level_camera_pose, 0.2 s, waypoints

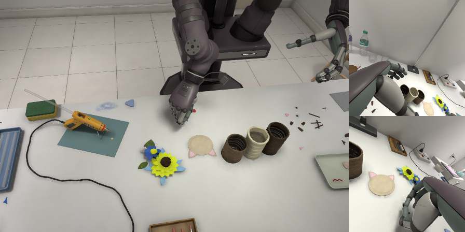R 71 690 554, 0 100 0, -54 0 -84, 0, tips 17 32 121, 18 46 122, 7 37 67, -9 35 60, -22 34 54. L 406 444 599, -80 51 -32, -41 -8 91, 114, tips 15 24 137, 21 -109 141, 4 -109 141, -13 -110 136, -28 -111 118. Camera 722, 4 77 64, 100 -5 0
R518672389500600500446500416000t500500500i500500500m500500500r500500500l500500500 L602611400420551468459492591114t500500500i500500500m500500500r500500500l500500500

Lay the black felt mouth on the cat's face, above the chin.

R520672386500600500478500402000t499504498i501496498
